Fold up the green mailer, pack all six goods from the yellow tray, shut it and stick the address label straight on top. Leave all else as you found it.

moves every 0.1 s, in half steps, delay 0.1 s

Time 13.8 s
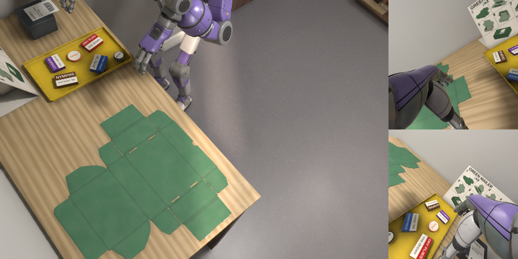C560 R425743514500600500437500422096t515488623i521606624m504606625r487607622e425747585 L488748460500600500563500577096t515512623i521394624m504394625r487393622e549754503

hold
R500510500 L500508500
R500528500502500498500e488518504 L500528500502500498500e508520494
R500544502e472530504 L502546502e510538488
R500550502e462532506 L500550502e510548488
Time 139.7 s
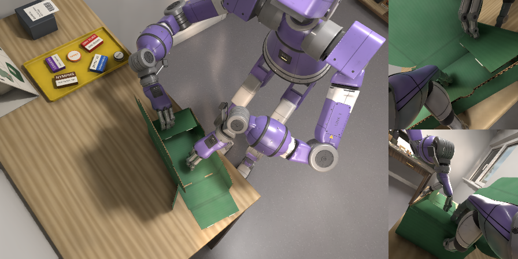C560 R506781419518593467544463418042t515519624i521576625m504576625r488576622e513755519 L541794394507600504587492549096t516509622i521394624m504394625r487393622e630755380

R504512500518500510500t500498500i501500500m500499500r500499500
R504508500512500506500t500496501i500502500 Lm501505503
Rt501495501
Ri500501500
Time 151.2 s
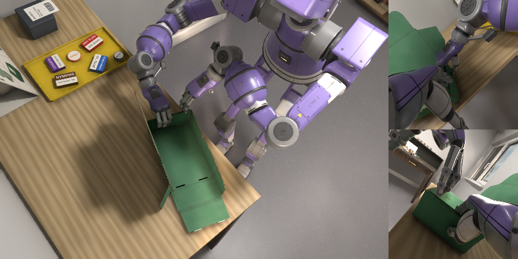C560 R505789422519592466544461419003t518542622i524561625m504559624r488559620e514755523 L533772438512599506587486547096t515512623i521394624m504393625r487393622e592735386

hold
hold
L502500502
hold
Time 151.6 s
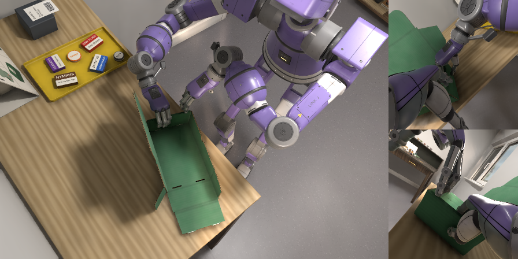C560 R505789422519592466544461419003t517542622i520561625m504559624r488558620e514755523 L533772438512599506587486547096t515512623i521394624m504393625r487393622e592735386

hold
hold
Rt498518491i500483493m501496498r501498499 L504500490500512500500
Rt497512495i500487495m501498499 L510502482500522500500
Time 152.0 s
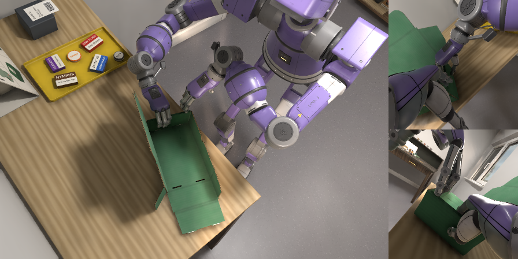C560 R505789422519592466544461419003t517542622i520561625m504559624r488558620e514755523 L533772439513599506588486546096t515512623i521394624m504393625r487393622e592735386

Rt496508497i500489496m500499500r500499499 L512502478500526500500
Rt496506498i499491497m500499500r500499500 L512502476500526500500
Rt497505498i499492497m500499500r500500499 L510502478502526500500
Rt497504499i499493498m500499500r500499500 L508504478502524500500
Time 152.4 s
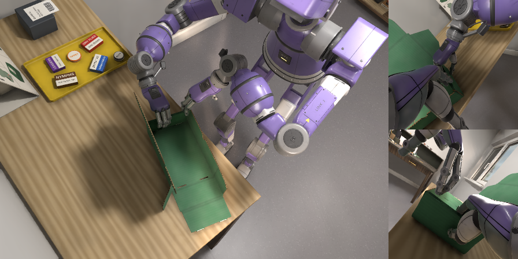C560 R505789422519592466544461419006t515540622i521561625m504560625r488560621e514755523 L536772433514599504595486528096t515512623i521394624m504393625r487393622e598734380

R502500500504502502500t498503499i500494498m500500499r500499500 L506510486500514500500
R502500498508502504500t499502500i500495499r500501500 L502516496
R500498498510500506500t500505499m500499500r500499500 L500520500
R500498498508500504500 L500520500
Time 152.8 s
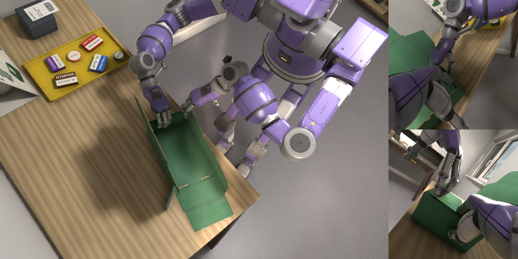C560 R505789422516594470544466417007t514539623i520560625m504561625r488562621e513754523 L536775431514599503597486520096t515512623i521394624m504393625r487393622e603734377

R500498498506500502500i500494498m500498500r500501501 L500520500
Rr500499500 L500522500e504504500
R500500500t501506498m500498499r499500500 L500522498
Rr500499500 Li502500500
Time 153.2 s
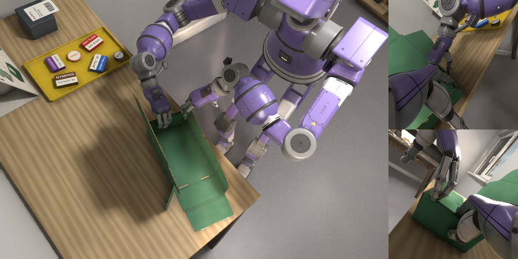C560 R505789422515595473545469416007t513538623i520560625m504560625r488561621e512753522 L536777431511599502597489519096t515512623i520394624m504393625r487393622e603735377

Rm500498500
hold
Li502498500
hold
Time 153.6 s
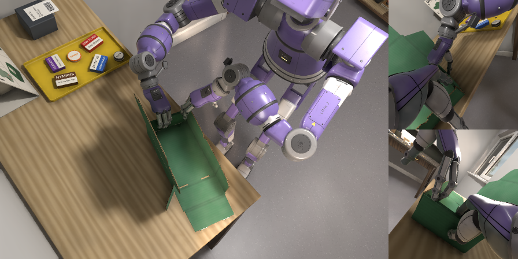C560 R505789422515595473545469416006t514538623i520560625m504560626r488561621e512753522 L536777431510600502598490520096t515512623i520396625m504393625r487393622e604735377

Li503498499
L502508498
Rt503507498 L502482498i503499500
L508460492502504494500t500496501i500510502m500505500r500504500
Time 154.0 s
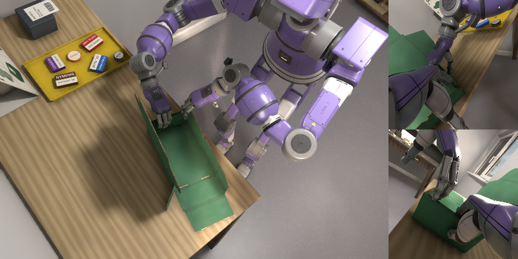C560 R505789422515595473545469416006t514538623i520560625m504560626r488561621e512753522 L536776431511599502597489520096t515512623i522393623m504393625r487393622e604735377

L526460476500516502500t500491501m500510500r500510500
L542472462500526508500m500505500r500505500
L548478456500530510500t500494500i499503500m500505500r500504500
L546480456500530510500t500497501i500502500m500501500r500503500e590476454
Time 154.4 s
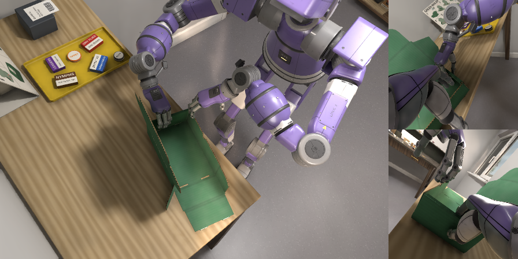C560 R505789422515595473545469416006t515538623i520560625m504560626r488561621e512753522 L543769425508600501600492506086t516503624i521403626m504401625r487401622e611731371

L546480454500530512500t500499500i500501500m500501500r500501500
L538484462500526510500m500502500r500502500
L520492480i500499500
hold
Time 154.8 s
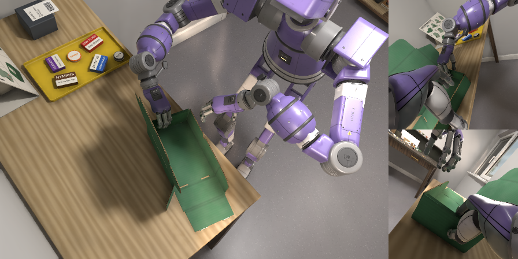C560 R505789422515595473545469416006t515539623i520560625m504560626r488561621e512753522 L551765417500600500599500486083t516502624i521405626m504403625r487403622e630726364

L498500500500500500500
hold
R502500498 L504502498
R508500492500498500500 L510502494 B501498497
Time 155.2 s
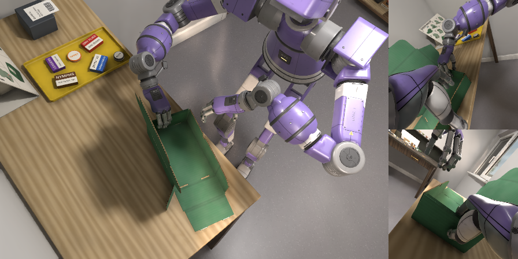C560 R505789422515595473545469416006t515539623i520560625m504560626r488561621e512753522 L551765416500600500599500486083t516502624i521404626m504404625r487404622e632726363

R518500484500496500500 L518500490500498500500 B502494493
R526500476498496500500 L524500484500496500500 B503491489
R530500472498494500500 L530500480500494498500 B503489487
R534500468500494500500 L536500478500492498500 B503488485
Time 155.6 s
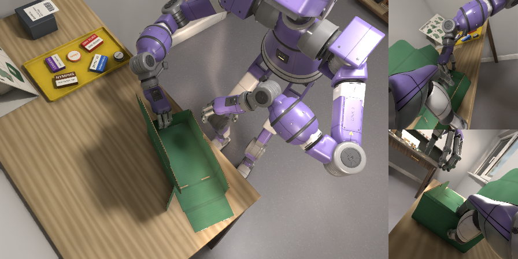C560 R505789422515595473545469416006t515539623i520560625m504560626r488561621e511754522 L552765416500600500599500485083t516502624i521404626m504404625r487404622e632726363

R536500466500494500500 L538500478500494500500 B504487484
R536500468500494500500 L538500478500494500500 B504487485
R532500472500494500500 L532502480500494500500 B503489487
R524500478500496500500 L526500484500496500500 B502492489
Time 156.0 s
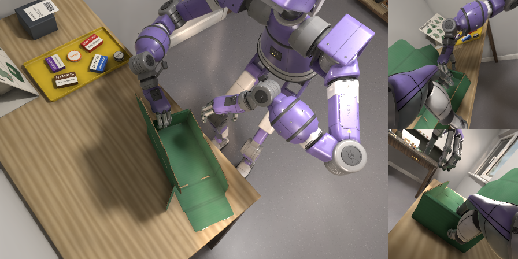C560 R505789422515595473545469416006t515539623i521560625m504560626r488561621e508757523 L551765417500600500599500486083t516502624i521404626m504404625r487404622e632725364

R520500484 L520500488 B502494492
R510500492t503507498i500495499 L510500494
hold
hold
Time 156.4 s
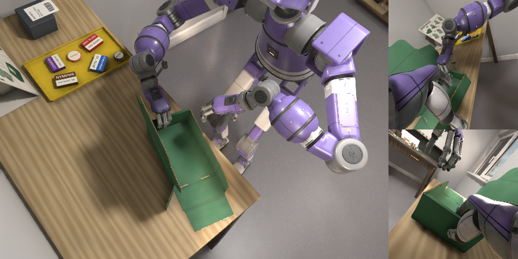C560 R505789422514595473545469416006t515539623i521560625m504560626r488561621e507758524 L551765417500600500599500485083t516502624i521404626m504404625r487404622e633724364

hold
hold
R472500518500496500500 L518502482500504500500
R444500534500492500500 L536504464502506502500
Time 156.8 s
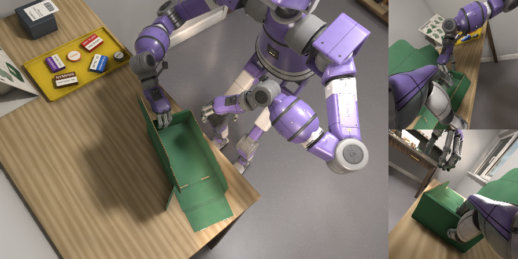C560 R505789423515595473546469416006t516539623i521560626m504560626r488561621e507758523 L552765416500600500599500485083t516502624i521404626m504404625r487404622e633723364

R432500540500490500500 L544504458502508504500
R434500540500490500500 L544504460502508502500
R434500540500490500500 L546504460502508502500
R434500538500490500500t502508497i500494498 L548504462500508504500
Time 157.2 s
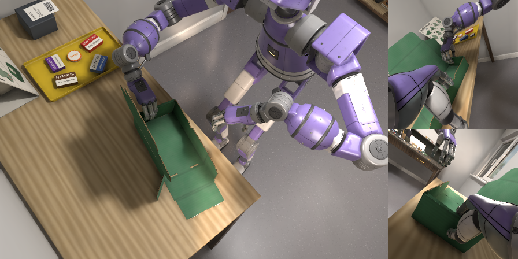C560 R490789431517595474552469420006t516539623i521560626m504560626r488561621e504755525 L561766407498600501598502479083t516502624i521404626m504404625r487404622e650719366

R434500538500492500500 L548504462500506504500
R436500538502492500500 L546502462502506502500
R436500538502490500500 L544502460502508502500
R434500538500490502500 L544504458500508502500
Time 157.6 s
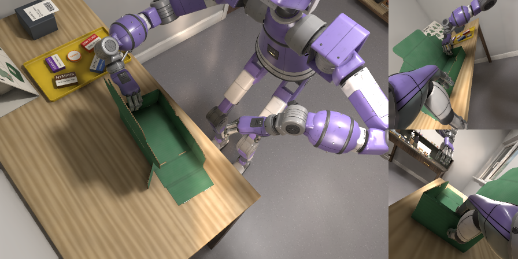C560 R476789440519595475557469424006t516539623i521560625m504560626r488561621e500751522 L572766399495600502596505474083t516502624i521404626m504404625r487404622e667712372

R436500538500490502500 L544506460500508502500
R436500538502490500500 L546504460502508502500
R436500538502490500500 L546504460502508502500
R442500534502492502500t501506498i500496499 L544504460500508502500
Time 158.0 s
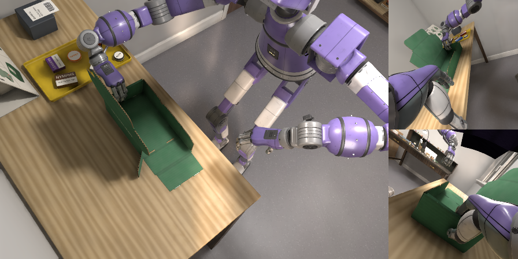C560 R462789448521595476563468429006t516539623i521560625m504560626r488561621e494745515 L582767390493600503594507468083t516502624i521404626m504404625r487404622e678705379

R464500520t500502500i500499500m500499500 L544504460500508502500
R488494506t500499500i500501500m500501500r500501500 L544504462502508502500
R500464500t500499500i500501500m500502500r500502500 L546504460502508502500
R500432500t500498500i500502500m500502500r500503500 L542504464500508502500
